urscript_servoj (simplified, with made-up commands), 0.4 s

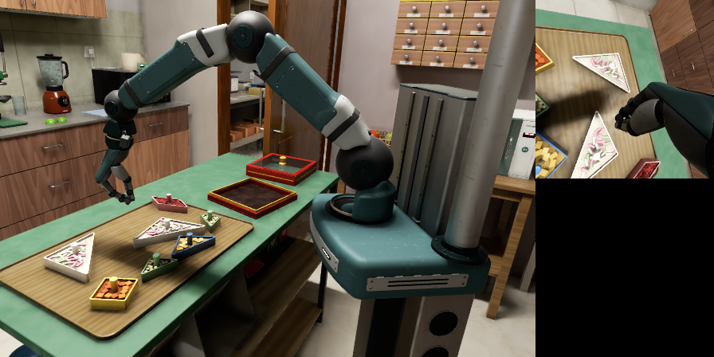R joints 23 41 82 47 -23, 588 -222 137, -46 -6 -88, 89 -4 -46, 0, tips 15 42 124, 21 52 125, 4 50 125. Torso joints 621. Base. Camera 354 680 519, -13 -93 -34, -99 12 4
servoj([0.3998, 0.7143, 1.4308, 0.8195, -0.3949])
rq_move(255)
set_thumb([0.015, 0.042, 0.124])
set_index([0.021, 0.052, 0.125])
set_middle([0.004, 0.050, 0.125])
set_torso([0.621])
set_base([0.000, 0.000, 0.0000])

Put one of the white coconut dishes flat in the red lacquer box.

servoj([0.4502, 0.6987, 1.5112, 0.8131, -0.4538])
rq_move(168)
set_thumb([0.015, 0.022, 0.124])
set_index([0.022, 0.072, 0.126])
set_middle([0.004, 0.069, 0.125])
set_base([0.000, 0.000, 0.0002])
